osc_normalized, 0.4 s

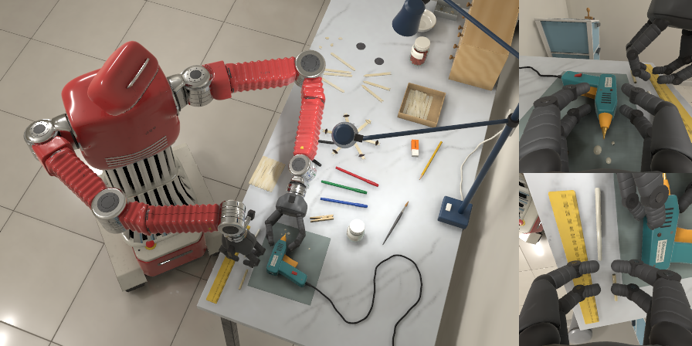R 626 166 34, 9 8 -99, 76 64 12, 14, tips 18 -15 131, 18 15 131, -18 15 130, -18 -15 130. L 632 283 35, 73 -63 -26, -66 -75 0, 44, tips 18 30 147, 18 -30 147, -18 -30 147, -18 30 147. Camera 1314 -70 1767, -46 20 -86, 41 91 -1

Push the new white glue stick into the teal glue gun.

[-0.137, 0.091, 0.003, -0.014, 0.007, -0.035, 0.78, 0.000, 0.000, 0.000, 0.000, 0.000, 0.000, 0.000, 0.000, 0.000, 0.000, 0.000, 0.000, 0.000, 0.000, 0.000, 0.000, 0.000, 0.000, 0.31, 0.000, 0.000, 0.000, 0.000, 0.000, 0.000, 0.000, 0.000, 0.000, 0.000, 0.000, 0.000]
